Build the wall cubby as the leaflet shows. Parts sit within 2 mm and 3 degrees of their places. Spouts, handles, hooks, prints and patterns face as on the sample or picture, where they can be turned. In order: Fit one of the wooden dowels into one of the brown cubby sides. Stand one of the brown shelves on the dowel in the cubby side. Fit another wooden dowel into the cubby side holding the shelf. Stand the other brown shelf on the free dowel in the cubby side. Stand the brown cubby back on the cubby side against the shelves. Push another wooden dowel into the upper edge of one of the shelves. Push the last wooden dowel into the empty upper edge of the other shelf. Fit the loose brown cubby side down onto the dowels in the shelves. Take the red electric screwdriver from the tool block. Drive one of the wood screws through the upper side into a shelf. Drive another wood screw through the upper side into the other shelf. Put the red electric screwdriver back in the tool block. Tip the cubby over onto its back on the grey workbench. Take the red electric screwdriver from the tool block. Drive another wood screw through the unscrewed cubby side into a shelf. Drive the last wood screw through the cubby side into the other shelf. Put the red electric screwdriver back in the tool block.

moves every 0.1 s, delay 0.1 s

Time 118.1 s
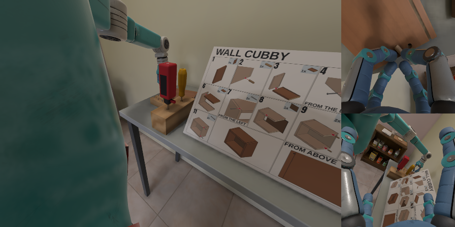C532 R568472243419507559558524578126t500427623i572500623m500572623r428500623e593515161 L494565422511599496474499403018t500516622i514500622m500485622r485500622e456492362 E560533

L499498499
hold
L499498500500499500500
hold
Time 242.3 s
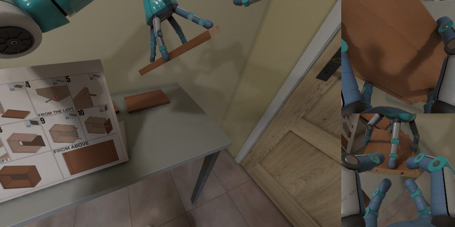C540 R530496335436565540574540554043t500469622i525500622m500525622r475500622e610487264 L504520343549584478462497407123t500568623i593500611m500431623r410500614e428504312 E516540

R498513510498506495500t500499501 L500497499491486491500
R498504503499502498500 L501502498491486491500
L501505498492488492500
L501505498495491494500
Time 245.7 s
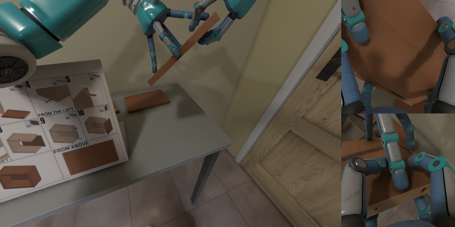C540 R519511345440569541578538550034t500478623i525500623m500525623r475500623e597491271 L505522343567571480486486402123t500568623i593500611m500431623r410500614e423514306 E516540

Rt500505500i496500500m500496500r504500500
Rt500505500i496500500m500496500r504500500
Rt500505500i496500500m500495500r505500500
Rt500501500i496500500m500501500r499500500
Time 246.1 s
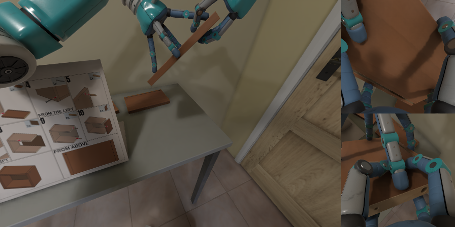C540 R519511345440569541578538550025t500483624i520500623m500522623r478500623e597491271 L505522343568571480486486402123t500568623i593500611m500431623r410500614e423514306 E516540

Ri496500501m500501500r499500500
Ri496500500
Rt500500499i495500500
Ri494500500
Rt500502499i498500499m500498499r502500499
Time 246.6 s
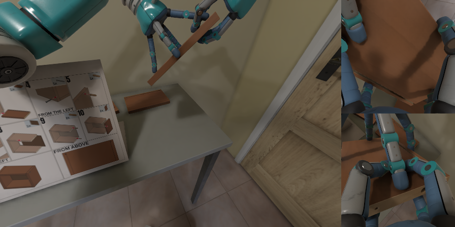C540 R519511345440569541578538550027t500483623i516500624m500523623r477500623e597491271 L505522343567571480486486402123t500568623i593500611m500431623r410500614e423514306 E516540

Rt500513494i484500490m500482492r518500492
Rt500522487i471500478m500469481r531500481
Rt500526481i464500469m500462472r537500472
Rt500525482i466500471m500464474r536500474
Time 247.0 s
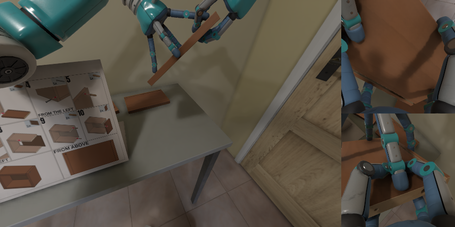C540 R519511345440569541578538550020t500487622i513500622m500520622r480500622e597491271 L505522343568571480485486402123t500568623i593500611m500431623r410500614e423514306 E516540

Rt500524483
hold
hold
R500498499500500500500 Lt500507498i505500495m500501501r494500495
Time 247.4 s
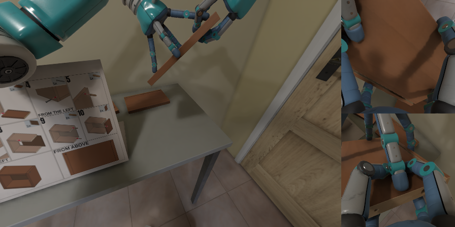C540 R519511345441569541578538550019t500487621i513500622m500520622r480500622e597491271 L505522343567571480486486402123t500568623i593500611m500431623r410500614e423514306 E516540

Lt500513495i509500492m500485493r490500491
Lt500513494i511500488m500484492r490500490
Lt500511494i506500494m500484492r491500491
Lt500508496i499500500m500493497r496500496
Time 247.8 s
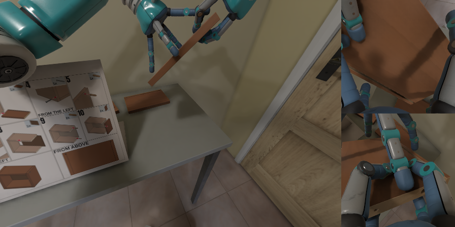C540 R519511345441569541578537549019t500487621i513500622m500520622r480500622e597491271 L505522343568571480486486402126t500582617i601500604m500416616r402500606e423514306 E516540

Lt500504499m500499501r499500499
Lt500500501i498500502
hold
L500499499t500498501i501500499m500502501
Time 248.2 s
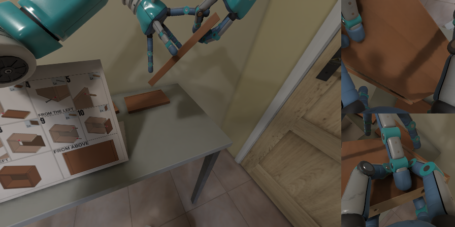C540 R519511345441569541578537549019t500487621i513500622m500520622r480500622e597491271 L505522343568571480486486402126t500584617i599500606m500416617r401500606e423514306 E516540

hold
hold
Ri466501472m501464473
L498497499
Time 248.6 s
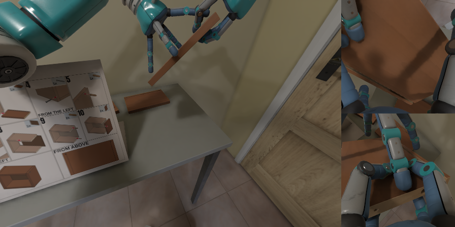C540 R519511345441569541578537550019t500487621i513500622m500520622r480500622e597491271 L505522343568571480486486402126t500583618i597500607m500417618r401500606e423514306 E516540

L491490501
L483481503
L478476504501500500500
L477476502503500501500
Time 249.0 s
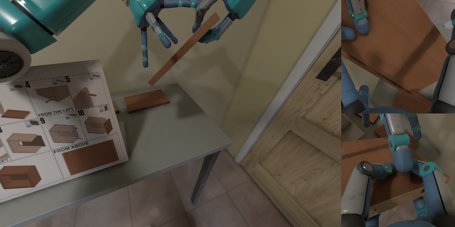C540 R519511345441569541578537550019t500487621i513500622m500520622r480500622e597491271 L499516345568571480486487402126t500583618i597500607m500417618r401500606e420511308 E516540

L485487493509501503500
L494500484514502504500
L499508480517502505500
Ri466501473m501464473r536501473 L500509479518502506500
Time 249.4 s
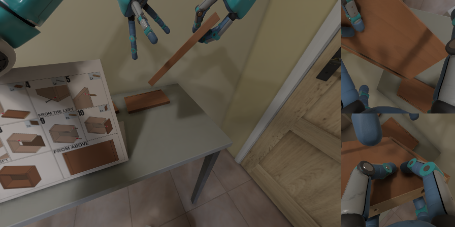C540 R519511345441569541578537550019t500487621i513500622m500520622r480500622e597491271 L495515340563577493484504401126t500583618i597500607m500417618r401500606e413512306 E516540

L500508479517502506500
L500508479517503506500
L500509480517503506500
L499509481516502505500
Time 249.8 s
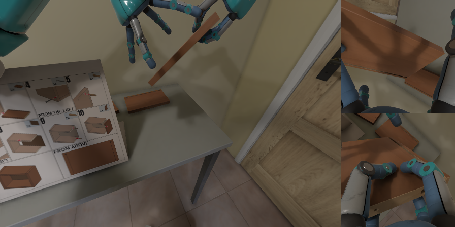C540 R519511345441569541578537550019t500487621i513500622m500520622r480500622e597491271 L495520331555582514478531407126t500583618i597500607m500417618r401500606e409515303 E516540

L500507484513502504500
L500504488509501503500
L500501493505500502500
Ri467501473m501464473r536501473
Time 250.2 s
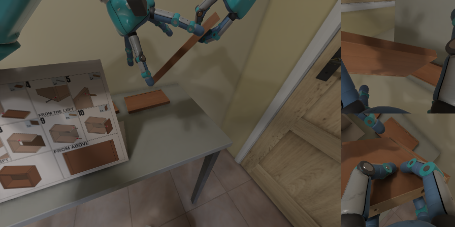C540 R519511345441569541578537550019t500487621i513500622m500520622r480500622e597491271 L495522327552582523476540412126t500583618i597500607m500417618r401500606e407516301 E516540

hold
Ri467501473m501464472r536501473
R500498498i467501473m501464472r536501473
R500502498i467501473m501464472r536501473e498511499 L500503499e499504500
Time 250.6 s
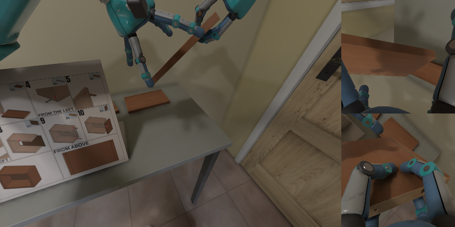C540 R519511345441569542578537550019t500487621i513500622m500520622r480500622e597491271 L495522327552582523476540412126t500583618i597500607m500417618r401500606e407516301 E516540

R500510498i467501474m501464473r536501473e494525499 L500511499e498511500
R499519499i467501474m501464473r536501473e491535498 L499519499e497517500
R499523499i467501473m501464472r536501473e491538497 L499524499e496521499
R500522499i467501473m502464472r536501473e492535498 L500523499e497521499
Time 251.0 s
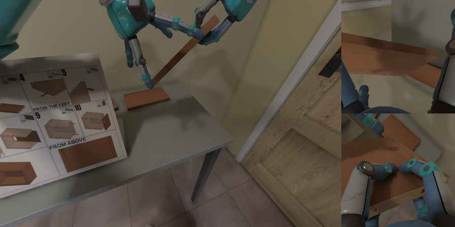C540 R519513345441569541578537550019t500487621i513500622m500520622r480500622e594498270 L495524327552582523476540412126t500583618i597500607m500417618r401500606e406516301 E516540

R500519498i467502474m502464473r536501473e494531499 L500520499e498519500
R500516498i467502474m502464473r536502473e494528499 L500517499e499518501
R500516499i467502474m502464473r536502473e494528499 L500516498e499518502
R499514499i467502474m502464473r536502473e492528500 L500514498e499517503
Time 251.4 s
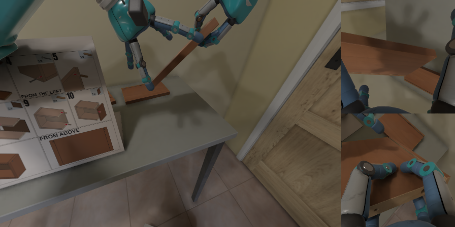C540 R519513345441569542578537550019t500487621i513500622m500520622r480500622e591502270 L495524327552582523476540412126t500583618i597500607m500417618r401500606e405516301 E516540

R499509499i467502474m502464473r536502473e491525501 L500510499e500513504
Ri467502474m502464473r536502473e493515500
Ri467502474m502464473r536502473
Ri467502474m502464473r536502473
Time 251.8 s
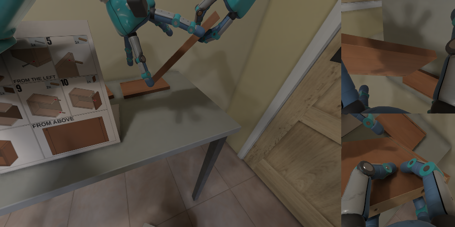C540 R519511345441569542578537550019t500487621i513500622m500520622r480500622e588504270 L495522327552582523476540412126t500583618i597500607m500417618r401500606e406514302 E516540

Ri467502474m502464472r536502473 L499499499
Ri467502474m502464472r536502473
Ri467502474m502464472r536502472
Ri467502474m502464472r536502472 L500501500500501500500
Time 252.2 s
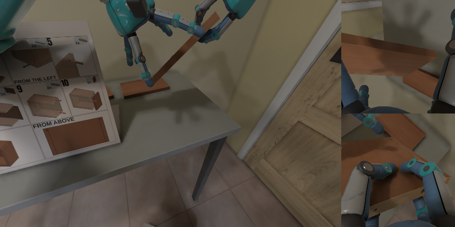C540 R519511345441569542578537550019t500487621i513500622m500520622r480500622e588504270 L495522327552582523476540412126t500583618i597500607m500417618r401500606e405514302 E516540

Ri467502474m502464472r536502473 L500503501
Ri467502474m502464472r536502473
Ri467502474m502464472r536502473 L499499499
Rt501523484i467502474m502464472r536502473
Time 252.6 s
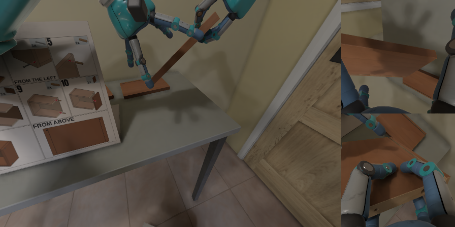C540 R519511345441569542578537550019t500487621i513500622m500520622r480500622e588504270 L495523328552582523475540412126t500583618i597500607m500417618r401500606e405514302 E516540

Rt501523484i467502474m502464472r536502473
Rt501523484i467502474m502464472r536502473
Rt501523484i467502475m502463472r536502473
Rt501523484i467502475m502463472r536502473
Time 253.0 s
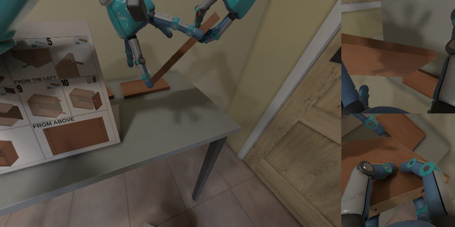C540 R519511345441569542578537550019t500487621i513500622m500520622r480500622e588504270 L494523328552582523475540412126t500583618i597500607m500417618r401500606e405514302 E516540

Rt501523484i467502475m502463472r536502473 L500499499
Rt501523484i467502474m502463472r536502473
Rt501523484i467502474m502463472r536502473
Rt501523484i467502474m502463472r536502473
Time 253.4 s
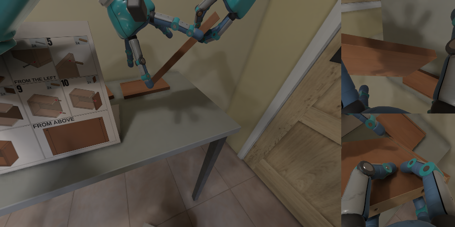C540 R519511345441569542578537550019t500487622i513500622m500520622r480500622e588504270 L494523328552582523475540412126t500583618i597500607m500417618r401500606e405514302 E516540

Ri467502474m502463471r536502472 E506497
Ri467502474m502463471r536502472 E526488
Ri467502474m502463471r536502472 E557473
Rt501523484i467502474m502463471r536502473 E590457
Rt501523484i467502474m502463471r536502473 E614446
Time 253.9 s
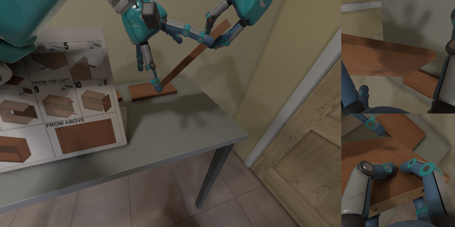C536 R535512341447569549585537538019t500487622i513500622m500520622r480500622e593505256 L508525327555582515463540416126t500583618i597500607m500417618r401500606e416516314 E524536

Rt501523484i467502474m502463471r536502473 E622443
Rt501523484i467502474m502463471r536502473 E612448
Rt501523484i467502474m502463471r536502473 E585460
Rt501523484i467502474m502463471r536502473 E550476
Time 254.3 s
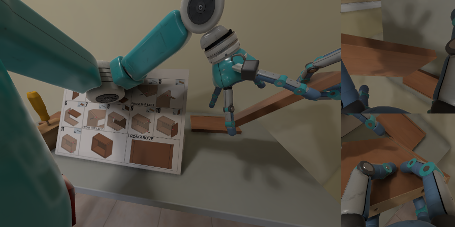C523 R583517310477569569593537493019t500487622i513500622m500520622r480500622e594510208 L553529310556582487427540444126t500583618i597500607m500417618r401500606e466520343 E553523

Rt501523484i467502475m502463471r536502473
Rt501523484i467502475m502463471r536502473
Rt501523484i467502474m502463471r536502473
Rt501523484i467502474m502463471r536502473
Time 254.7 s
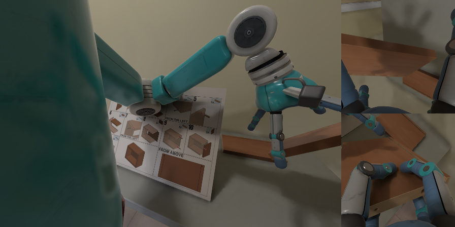C519 R592518299486569571591537482019t500487622i513500622m500520622r480500622e590511196 L563530303554582480421540453126t500583618i597500607m500417618r401500606e480522346 E560520

Rt501523484i467502475m502463471r536502473
Rt501523484i467502475m502463471r536502473
Rt501523484i467502475m502463471r536502473 L499494499
Rt501523484i467502475m502463471r536502473 L499482499
Rt501523484i467502475m502463471r536502473 L500469500
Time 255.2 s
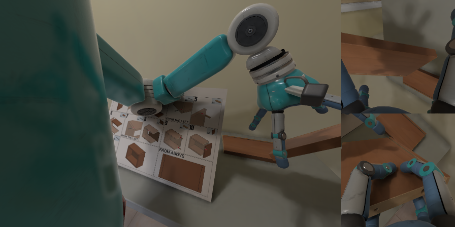C519 R592518299486569571591537482019t500487622i513500622m500520622r480500622e590511196 L563527303554582480421540453126t500583618i597500607m500417618r401500606e481520346 E560520

Rt501523484i467502475m502463471r536502473 L500458500
Rt501523484i467503475m502463471r536502473 L499451499
Rt501523484i467503474m502463470r536502472 L499447499
Rt501523484i467503474m502463470r536502472 L499447499e518460509
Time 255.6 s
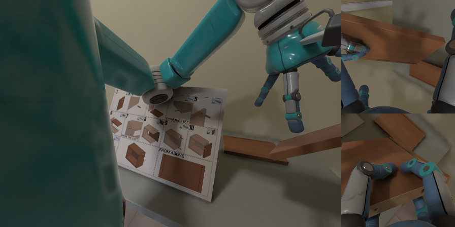C519 R592518299486569571591537482019t500487622i513500622m500520622r480500622e590511196 L563505303554582480421540453126t500583618i597500607m500417618r401500606e490509349 E560520

Rt501523484i468503475m503463470r536502473 L499448499e514456510
Rt501523484i468503475m503463470r536502473 L499453500e510456509
Rt501523484i468503475m503463470r536502473 L499462499e504463508
Rt501523484i467503475m503463470r536503473 L499474499e502476504
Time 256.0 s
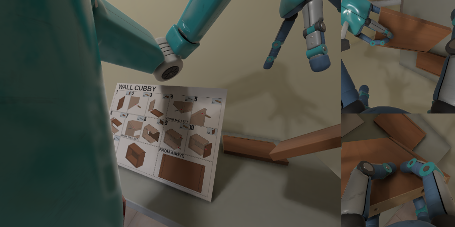C519 R592518299486569571591537482019t500487622i513500622m500520622r480500622e590511196 L563488303553582481421540454126t500583618i597500607m500417618r401500606e495490353 E560520

Rt501523484i467503475m503463470r536503473 L499486499500500499500
Rt501523484i467503475m503463470r536503473
Rt501523484i468503475m503463470r536503473
Rt501523484i468503475m503463470r536503473
Rt501523484i468503475m503463470r536503473
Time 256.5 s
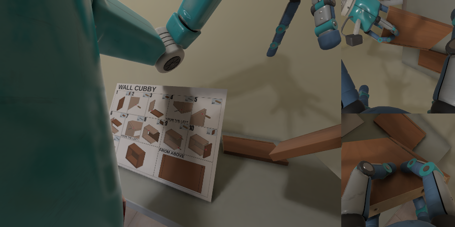C519 R592519299486569571591537482019t500487622i513500622m500520622r480500622e590511196 L563486303554582481421541454126t500583618i597500607m500417618r401500606e495488353 E560520

Rt501523484i467503475m503463470r536503473
Rt501523484i467503475m503463470r536503473
Rt501523484i468503475m503463470r536503473
Rt501523484i468503475m503463470r536503473
Rt501523484i468503475m503463470r536503473
Rt501523485i467503475m503463470r536503473
Rt501523485i467503475m503462470r536503473
Rt501523485i468503476m503463470r536503473 B503500507
Rt501523484i468503475m503463470r536503473 B508500521
Rt501523484i468503475m503463470r536503473 L499499501 B514501540
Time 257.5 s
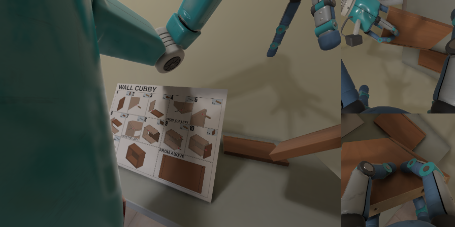C519 R592518299486569571591537482019t500487622i513500622m500520622r480500622e589511194 L563485303554582481421541454126t500583618i597500607m500417618r401500606e497488353 E560520

R498499501t501523484i467503475m503462470r535503473 B519502554
R499499502t501523484i467503475m503462469r535503473 B521504556
Rt501523484i468503475m503463470r535503473 L500500501 B520505549
Rt501523484i468503476m503463471r535503473 B516507532
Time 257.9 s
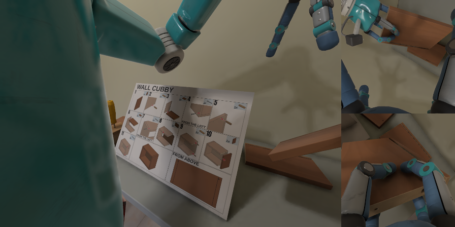C519 R592519299486569571591537482019t500487622i513500622m500520622r480500622e590511196 L563486304554582481421541453126t500583618i597500607m500417618r401500606e495488353 E560520

Rt501523484i468503476m503463470r535503473 L499498498 B510509510
R499497497t501523484i467503475m503462469r535503473 L499498497 B507511496
Rt501523484i467503475m503462469r535503473 B515511492
Rt501523484i468503476m503463470r535503473 B529511491
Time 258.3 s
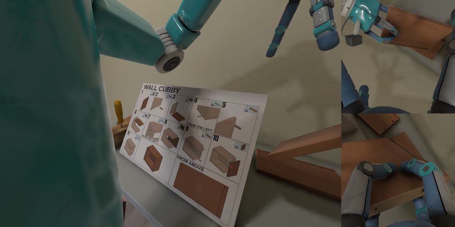C519 R592518299486569571591537482019t500487622i513500622m500520622r480500622e591512197 L563485303554582481422541454126t500583618i597500607m500417618r401500606e496488354 E560520

Rt501523484i469503476m503463470r535503473 B538510483
Rt501523484i468503476m503463470r535503473 B538509480
Rt501523484i467503475m503462469r535503473 B529508479
R494494496t501523484i467503475m503462469r535503473 L493495496 B514508477
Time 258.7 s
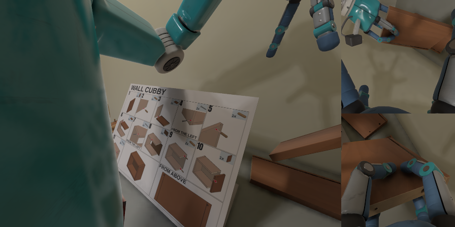C520 R592519299486569571591538482019t500487622i513500622m500520622r480500622e589511195 L563486303553582480421540453126t500583618i597500607m500417618r401500606e493488352 E560520

Rt501523484i468503476m503463470r535503473 L493495496
Rt501523484i469503477m503463471r535503473
Rt501523484i468503476m503463470r535503473
Rt501523484i467503475m503462469r535503473
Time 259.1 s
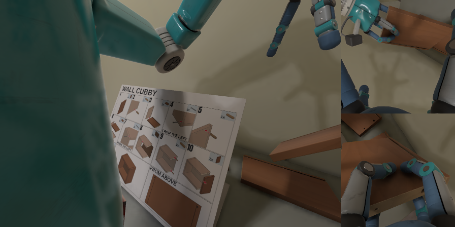C519 R592519299486569571591537482019t500487622i513500622m500520622r480500622e590511196 L563486303554582481421541454126t500583618i597500607m500417618r401500606e495488353 E560520

Rt501523484i467503475m503462469r535503473 L499499500
Rt501523484i468503476m503463470r535503473
Rt501523484i469503477m503463471r535503473
Rt501523484i468503476m503463470r535503473
